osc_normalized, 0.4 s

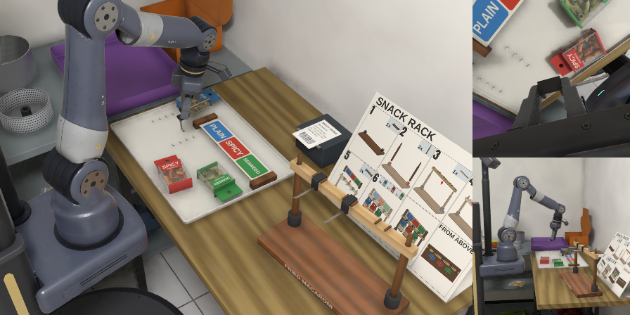R 414 67 177, -18 12 -98, -59 -81 1, 30. Base. Camera -328 -943 1121, 50 55 -67, 74 -68 0

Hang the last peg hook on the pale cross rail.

[0.161, -0.540, 0.230, -0.249, -0.258, -0.276, 0.55, 0.000, 0.000, 0.000]
